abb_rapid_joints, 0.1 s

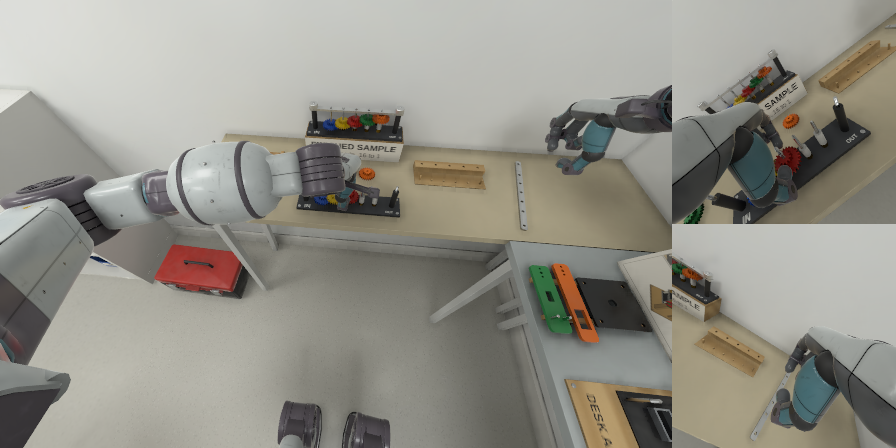R joints 123 78 -99 117 65 -58 44, 684 -397 197, 0 0 -100, 100 5 0, 18, tips 24 31 134, 25 85 136, 9 54 93. L joints 81 42 -74 124 24 -82 72, 645 46 44, 8 -3 -100, -99 10 -8, 19, tips 24 -30 133, 25 -85 135, 9 -54 84. Torso joints 436. Base. Camera 205 11 576, 53 8 -84, 15 -99 0
T_ROB_R: MoveAbsJ [123.1,78.4,-98.7,117.4,64.9,-57.8,44.1], vmax, fine, tool0;
T_ROB_R: g_MoveTo 18.0;
T_ROB_R: Set_thumb [24.4,31.2,133.6];
T_ROB_R: Set_index [25.3,85.2,135.7];
T_ROB_R: Set_middle [9.0,54.2,92.7];
T_ROB_L: MoveAbsJ [80.7,42.1,-73.8,124.3,23.6,-81.7,72.2], vmax, fine, tool0;
T_ROB_L: g_MoveTo 19.3;
T_ROB_L: Set_thumb [24.2,-29.9,133.2];
T_ROB_L: Set_index [25.3,-84.9,135.1];
T_ROB_L: Set_middle [8.8,-54.2,84.4];
Set_torso [436.0];
Set_base [0.0,0.0,0.0];

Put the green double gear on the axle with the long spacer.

T_ROB_R: g_MoveTo 17.7;
T_ROB_R: Set_thumb [24.4,31.3,133.6];
T_ROB_R: Set_index [25.3,85.2,135.6];
T_ROB_R: Set_middle [9.0,54.2,92.2];
T_ROB_L: MoveAbsJ [81.8,42.2,-73.9,124.8,24.5,-82.2,72.4], vmax, fine, tool0;
T_ROB_L: g_MoveTo 17.6;
T_ROB_L: Set_thumb [24.2,-31.7,133.2];
T_ROB_L: Set_index [25.1,-84.7,134.9];
T_ROB_L: Set_middle [8.8,-54.2,91.4];
Set_base [0.1,-0.1,0.0];
